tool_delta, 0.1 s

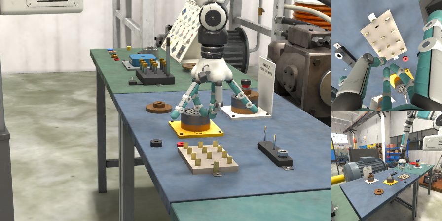R 123 419 1380, 0 100 0, -32 0 95, 15, tips 0 -15 144, 112 -37 130, 10 13 144, -9 12 145, -110 -36 132. Base. Camera 542, 1 29 96, 100 -2 0

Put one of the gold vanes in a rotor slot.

R509462518500500504505t500495503i502500498m502503502r498503502l496499496
